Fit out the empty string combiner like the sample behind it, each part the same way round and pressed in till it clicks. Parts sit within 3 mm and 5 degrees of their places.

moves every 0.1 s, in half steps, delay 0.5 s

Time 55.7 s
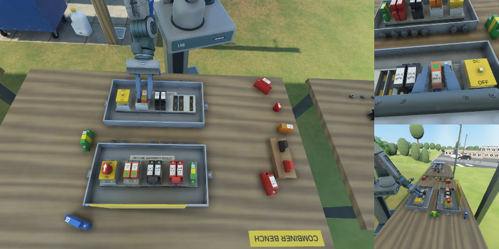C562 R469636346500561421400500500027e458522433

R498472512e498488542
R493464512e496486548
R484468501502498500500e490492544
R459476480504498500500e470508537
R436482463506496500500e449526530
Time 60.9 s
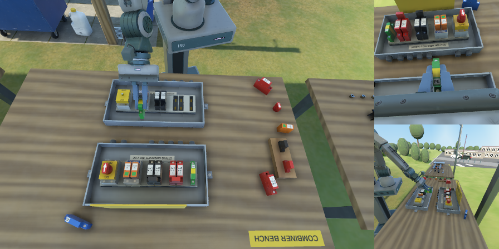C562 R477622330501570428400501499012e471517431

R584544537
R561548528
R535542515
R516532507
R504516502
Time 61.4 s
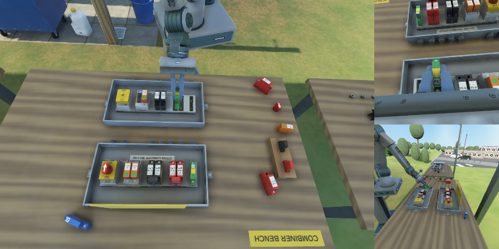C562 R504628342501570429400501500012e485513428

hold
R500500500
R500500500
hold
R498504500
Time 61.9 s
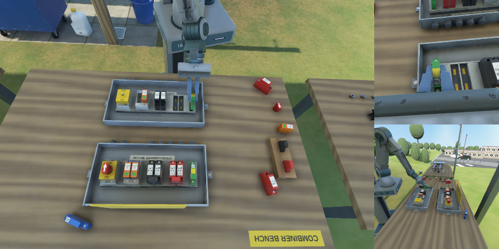C562 R513638346501570429400501500012e486518418

R498508502500502502500
R498512500
R500512500
R500512500
R500512500
R502514500
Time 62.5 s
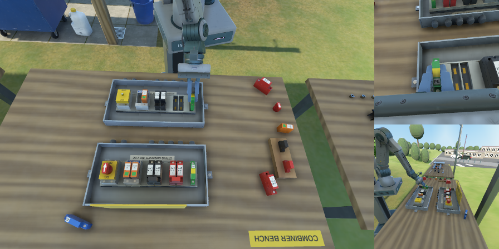C562 R513638346500570429400500500012e485518417

R500512500
R500516500
R500520500
R502524500
R502528500
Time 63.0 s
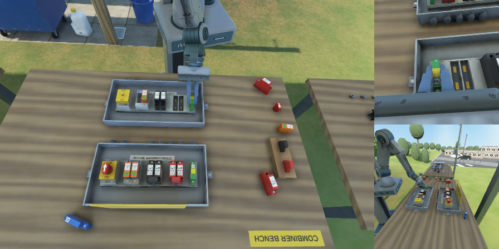C562 R513641346499570429400500501012e484521414

R500502498
hold
hold
hold
hold
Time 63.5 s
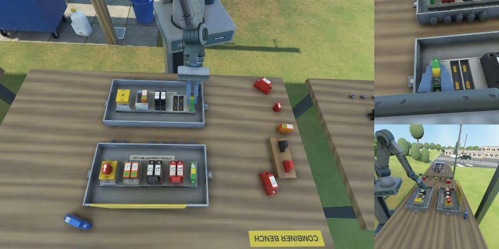C562 R513641346499570428400500501012e484521413

hold
R500500500500500500500
hold
hold
hold
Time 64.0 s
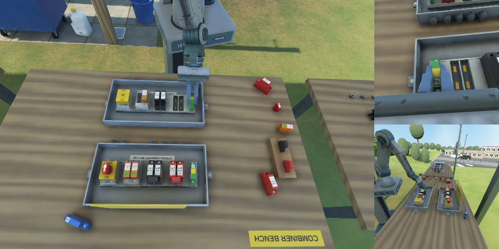C562 R513641346499570428400500501012e484521414

R500500500500500500510
hold
hold
hold
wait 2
R500484506
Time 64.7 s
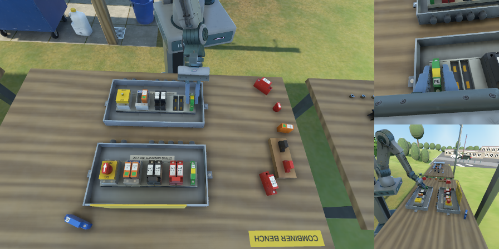C562 R513641346499570428400500501022e484521414

R502468512502500500500
R507456514
R514458507500500500500
R540464492498500500500
R571468477496500500500
R599474462496498500500
R610480455494498498507
R616484451494498498500
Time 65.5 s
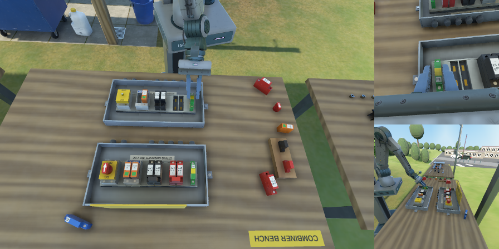C562 R514634348499570429400500501022e489515422

R618488449494500500500
R620490447494500500500
R618492445494498500500
R616494443494498500500
R616496443494498498500
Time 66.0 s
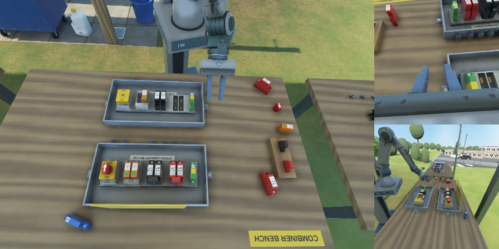C562 R538628339501567426400501500029e502515417

R616500443494500498500
R612502443494500500500
R598506448494498500500
R580506455494498498500
R553508466e527540473
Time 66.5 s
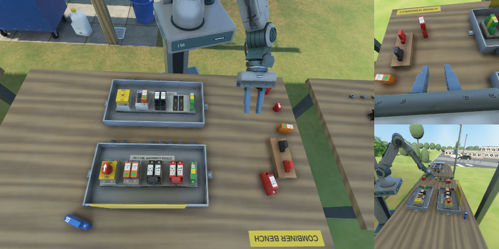C562 R568626325501564423400500499029e516525404

R531508477
R511506488
hold
R500500500
hold
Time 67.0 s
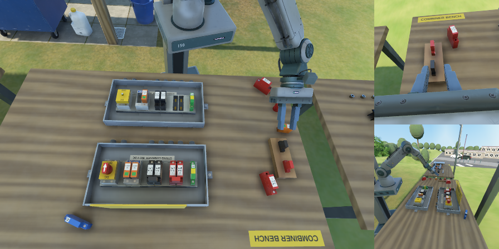C562 R591628313501561421400501499029e530537394

R500502498
R496512492498502500500
R493526486
R495540476500502502500
R497544468500502502500
R497538472500502500500
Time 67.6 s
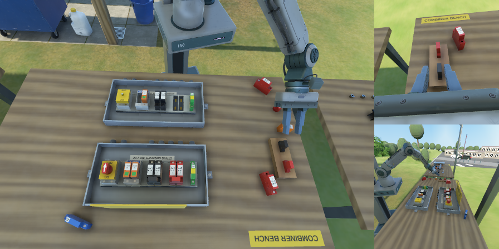C562 R592628311502561420400501498029e530539393

R497526480
R500512490
hold
hold
R500498502500500500471
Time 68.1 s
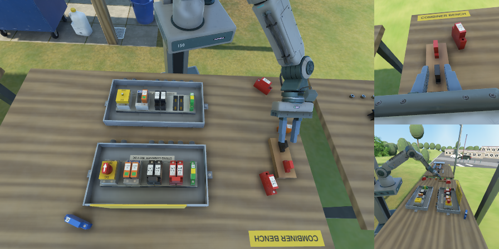C562 R591637305500560420400500501029e532547388

hold
hold
hold
hold
hold
hold
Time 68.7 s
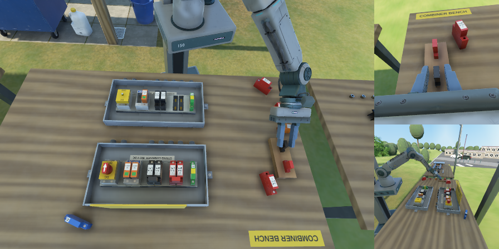C562 R591639304500560420400500501029e533548387

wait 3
R498486500
R496472500
R484466505500506500500
R464470509500514500500
R435472517500528500500
R407474526500538500500
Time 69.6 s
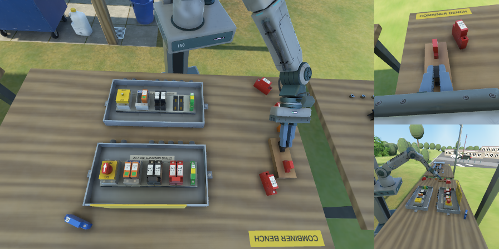C562 R591638304500560420400500501010e533548387

R389478533500544500500
R381482535500548500500
R377484535500550500500
R377486537500550500500e471476513
R378488539500550502500e468480511
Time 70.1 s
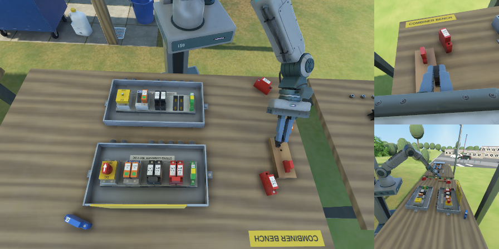C562 R579631308486560421402501518010e529540392

R378490539502550500500
R380492539502550500500
R380492541500550500500
R382494541500550502500
R382494541500550500500
